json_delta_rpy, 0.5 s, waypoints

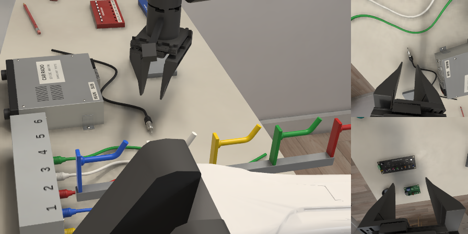R 398 -297 917, -4 1 -100, 0 100 1, 75. L 384 336 878, -3 -4 -100, -85 53 0, 34. Camera 161 -499 1415, 25 79 -56, 96 -27 6

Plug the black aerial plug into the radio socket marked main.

{"left": {"position": {"x": -3.6, "y": 12.7, "z": -23.7}, "rotation": {"roll": 0.1, "pitch": 0.0, "yaw": 27.9}}}
